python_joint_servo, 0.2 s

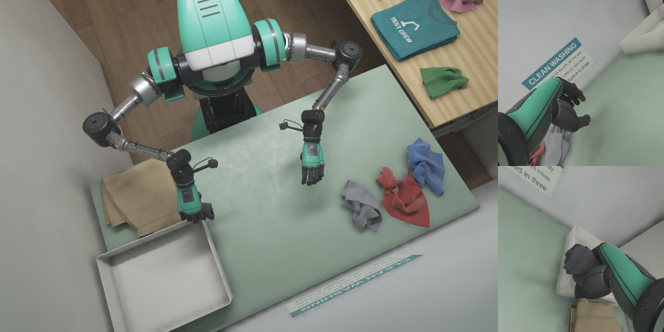R joints 116 61 -84 113 58 -76 62, 610 -223 166, 20 -2 -98, 97 -12 20, 6, tips 20 41 122, 19 64 126, 4 60 125, -13 56 122, -28 57 110. L joints 84 70 -62 124 45 -48 48, 600 177 143, 46 -16 -87, -83 27 -48, 30, tips 15 -24 124, 21 -69 125, 4 -69 125, -12 -69 122, -28 -72 109. Torso joints 135. Base. Camera 807 -80 1206, -28 7 -96, 30 95 -2
right.servo_j([2.016, 1.060, -1.474, 1.969, 1.011, -1.329, 1.074])
right.gripper.move(0.006)
right.move_thumb(0.020, 0.041, 0.122)
right.move_index(0.019, 0.064, 0.126)
right.move_middle(0.004, 0.060, 0.125)
right.move_ring(-0.013, 0.056, 0.122)
right.move_little(-0.028, 0.057, 0.110)
left.servo_j([1.471, 1.225, -1.082, 2.171, 0.784, -0.830, 0.843])
left.gripper.move(0.030)
left.move_thumb(0.015, -0.024, 0.124)
left.move_index(0.021, -0.069, 0.125)
left.move_middle(0.004, -0.069, 0.125)
left.move_ring(-0.012, -0.069, 0.122)
left.move_little(-0.028, -0.072, 0.109)
torso.move(0.135)
base.move(0.000, 0.000, 0.000)

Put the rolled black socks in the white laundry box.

right.gripper.move(0.000)
right.move_thumb(0.019, 0.068, 0.108)
right.move_index(0.020, 0.042, 0.118)
right.move_middle(0.004, 0.050, 0.121)
right.move_ring(-0.013, 0.055, 0.122)
base.move(0.003, -0.005, -0.001)
